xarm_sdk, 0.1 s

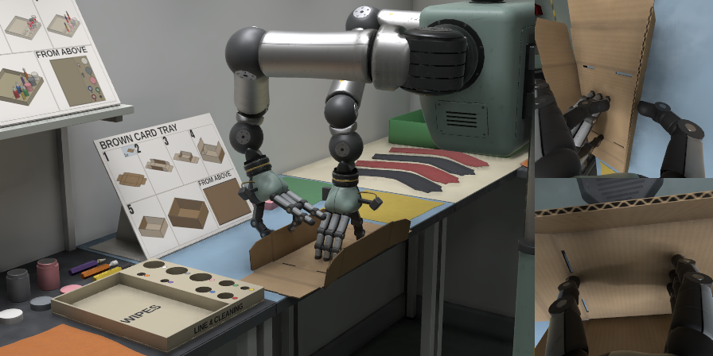R 366 -28 17, 1 0 -100, 7 100 0, 126, tips 0 -76 145, 23 74 146, 0 74 146, -23 74 146. L 461 84 61, -42 3 -90, 90 -6 -43, 36, tips 0 27 130, 23 -101 130, 0 -26 130, -23 -101 130. Base. Camera -444 1613 646, 51 -82 -25, -85 -52 -1
right.set_servo_cartesian([365.7, -28.1, 17.1, 179.7, 0.4, 175.7])
right.set_gripper_position(850)
right.move_thumb(0.0, -75.8, 144.9)
right.move_index(23.0, 73.9, 146.4)
right.move_middle(0.0, 73.8, 146.4)
right.move_ring(-23.0, 73.8, 146.4)
left.set_servo_cartesian([460.6, 84.1, 60.5, -154.8, -0.3, 86.0])
left.set_gripper_position(241)
left.move_thumb(0.0, 27.2, 129.6)
left.move_index(23.0, -101.3, 130.4)
left.move_middle(0.0, -26.2, 130.2)
left.move_ring(-23.0, -101.4, 130.4)
base.move(0.0, 0.0, 0.0)

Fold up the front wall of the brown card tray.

right.set_servo_cartesian([365.7, -29.8, 9.4, 180.2, 0.4, 175.1])
right.set_gripper_position(787)
right.move_thumb(0.0, -68.1, 147.8)
right.move_index(23.0, 68.3, 148.6)
right.move_middle(0.0, 69.3, 147.7)
right.move_ring(-23.0, 72.3, 147.8)
left.set_servo_cartesian([477.3, 91.6, 72.4, -158.9, -0.3, 86.0])
left.set_gripper_position(245)
left.move_thumb(0.0, 28.0, 128.6)
left.move_index(23.0, -103.2, 129.1)
left.move_middle(0.0, -25.8, 130.4)
left.move_ring(-23.0, -103.2, 129.1)
base.move(-0.1, 0.0, 0.0)
